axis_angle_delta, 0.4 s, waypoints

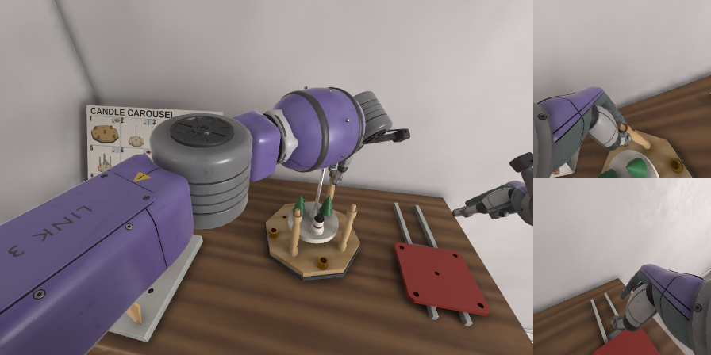R 598 -339 973, 44 39 -81, 66 -75 0, 22, tips 15 21 125, 15 73 126, 6 43 74, -10 40 66. L 686 -77 961, 1 -1 -100, -96 -27 0, 6, tips 15 -31 124, 16 -60 125, 7 -45 63, -10 -43 56. Base. Head 9 36. Camera 177 14 1314, 80 12 -59, 15 -99 0

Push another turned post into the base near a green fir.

right position: 0.0 0.0 0.0; rotation: 0.03 0.10 -0.99 0.5; gripper: 2.3; thumb: 0.0 0.0 -0.1; index: 0.0 0.0 0.0; middle: 0.0 0.0 0.0; ring: 0.0 0.0 0.0
left position: -0.2 0.1 -0.4; rotation: -0.99 -0.16 -0.03 0.5; gripper: 0.0; thumb: 0.2 -0.9 -0.3; index: 0.1 0.9 -0.3; middle: 0.0 0.0 0.0; ring: 0.0 0.0 0.0
base: 0.0 0.0 0.0
